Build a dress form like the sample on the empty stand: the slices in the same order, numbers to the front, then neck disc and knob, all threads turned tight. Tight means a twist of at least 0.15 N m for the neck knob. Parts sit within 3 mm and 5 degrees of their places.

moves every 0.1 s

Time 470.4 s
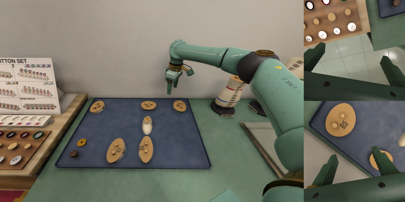C542 R528600381500600500440500420068e574538326 L370569287500600500588500453110e371539219

R460522501500532500500
R459522502500531500500
R459521502500531500500
R459522501500532500500
R459522501501532500500
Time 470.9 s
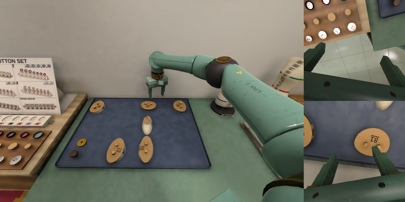C542 R506612382501600499406500467068e551544328 L370569287500600500588500453110e371539219

R465522501501530501500
R477522501501527501500
R489517501501519500500
R496508501501509500500
hold
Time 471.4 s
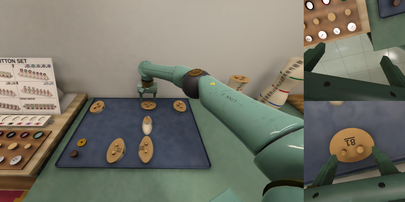C542 R495622382500600500400500506068e536551324 L370569287500600500588500453110e371539218

hold
hold
hold
R501499500
R502498500
hold
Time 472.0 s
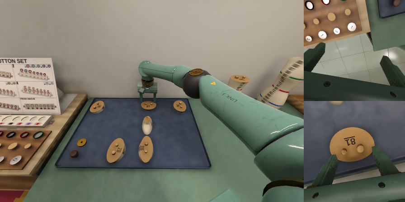C542 R495621382500600500400500507068e537551325 L370569287500600500588500453110e371539219

R501499500
hold
hold
R502507498499501500500
R503514497
R502514497
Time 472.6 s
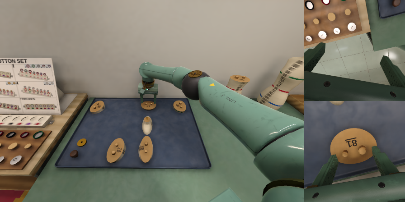C542 R496624382500600499400500508068e536553324 L370569287500600500588500453110e371539219

R500509499
R500504500
hold
hold
R501499499500501500460
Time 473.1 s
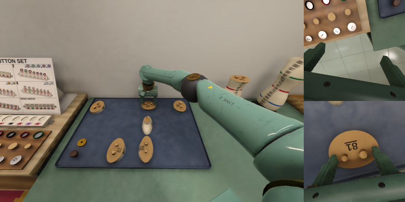C542 R496627382500600499400500508068e535555324 L370569287500600500588500453110e371539219

R501499499500501500460
R500499500500500500460
R500499500500499501490
R500498499500500501490
R501488499500500500490
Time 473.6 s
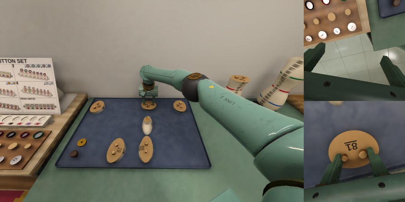C542 R496627382499600499400500508049e537554324 L370569287500600500588500453110e371539219

R501476500e509482505
R507466500e519474506
R517463498
R533463498
R548467497
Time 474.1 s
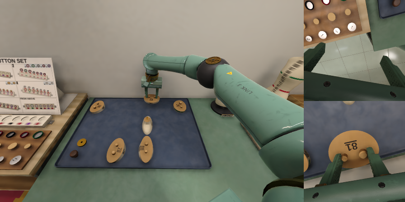C542 R503610381500600500400500508049e550542328 L370569287500600500588500453110e371539219

R555468497
R556468497499499500500
R555468498e547480490
R555469498
R555469497500499499500
